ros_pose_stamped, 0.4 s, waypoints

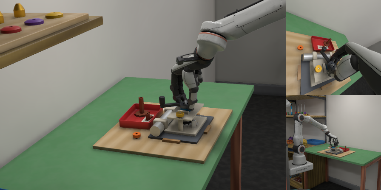R 592 -4 110, 1 -5 -100, 87 -50 4, 31, tips 22 39 176, 33 92 178, 9 91 177, -14 61 80, -31 60 72. Base. Camera -66 1254 659, 52 -78 -34, -84 -53 -6
pose: {position: {x: 0.5916, y: -0.0039, z: 0.1095}, orientation: {x: 0.865, y: 0.502, z: -0.007, w: 0.025}}
gripper: {position: 0.0311}
thumb: {thumb_x: 0.0216, thumb_y: 0.0395, thumb_z: 0.1763}
index: {index_x: 0.0334, index_y: 0.0925, index_z: 0.1781}
middle: {middle_x: 0.0089, middle_y: 0.0913, middle_z: 0.1773}
ring: {ring_x: -0.0140, ring_y: 0.0609, ring_z: 0.0795}
little: {little_x: -0.0311, little_y: 0.0595, little_z: 0.0720}
base: {forward: 0.0000, left: 0.0000, turn_left: 0.000}

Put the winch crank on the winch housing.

pose: {position: {x: 0.5914, y: -0.0042, z: 0.1080}, orientation: {x: 0.865, y: 0.502, z: -0.007, w: 0.024}}
gripper: {position: 0.0347}
thumb: {thumb_x: 0.0216, thumb_y: 0.0371, thumb_z: 0.1768}
index: {index_x: 0.0338, index_y: 0.0948, index_z: 0.1784}
middle: {middle_x: 0.0089, middle_y: 0.0922, middle_z: 0.1773}
ring: {ring_x: -0.0143, ring_y: 0.0613, ring_z: 0.0794}
little: {little_x: -0.0304, little_y: 0.0592, little_z: 0.0723}
base: {forward: -0.0001, left: 0.0000, turn_left: 0.000}
